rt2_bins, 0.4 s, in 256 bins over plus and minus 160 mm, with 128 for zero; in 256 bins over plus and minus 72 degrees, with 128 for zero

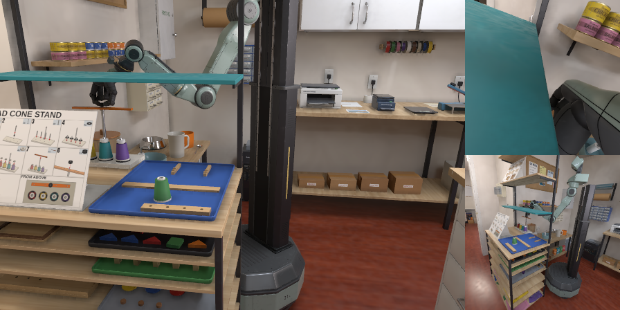R 680 -151 1079, 24 10 -97, 39 -92 0, 12, tips 22 33 129, 23 77 131, 8 52 84, -13 49 74. Base. Camera 1096 1294 1327, -57 -76 -31, -80 60 0

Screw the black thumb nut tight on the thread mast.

0 129 128 128 128 128 188 214 128 126 128 127 132 128 128 128 128 128 128 129 128 128 128
